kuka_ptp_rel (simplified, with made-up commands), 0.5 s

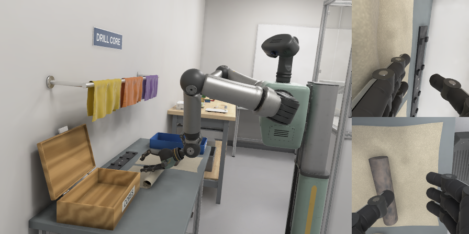R joints 112 36 -116 115 -71 10 -14, 475 -174 96, 0 0 -100, -100 -2 0, 44, tips 0 -32 145, 23 30 147, 0 30 147, -23 30 146. L joints 107 15 -147 116 -38 -67 2, 623 149 55, 89 1 -46, 46 1 89, 33, tips 0 36 142, 23 -9 156, 0 -15 157, -23 -9 155. Torso joints 698. Base. Camera 209 1459 534, 21 -96 -17, -97 -23 7

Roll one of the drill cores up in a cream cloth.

R: PTP_REL {A1 0.00, A2 0.05, A3 -0.01, A4 0.02, A5 0.01, A6 -0.01, A7 -0.03}
R: GRIP(44.1)
L: PTP_REL {A1 -0.80, A2 1.25, A3 1.38, A4 -0.85, A5 0.28, A6 0.12, A7 -2.41}
L: GRIP(35.0)
